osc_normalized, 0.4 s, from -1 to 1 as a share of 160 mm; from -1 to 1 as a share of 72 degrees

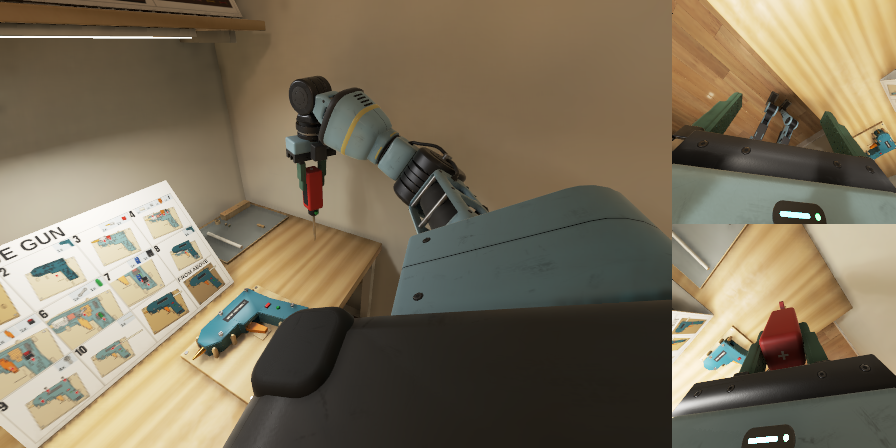R 426 -679 236, 5 -3 -100, -61 -79 -1, 42. L 456 253 329, 0 -1 -100, 41 -91 0, 110. Base. Head -70 34. Camera 147 -83 543, 28 -79 -55, -94 -34 0

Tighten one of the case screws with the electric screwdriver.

[0.000, 0.000, 0.000, 0.000, 0.000, 0.000, 0.42, 0.000, 0.000, 0.000, 0.000, 0.000, 0.000, -1.00, -0.006, 0.049, -0.017, 0.000, 0.000]
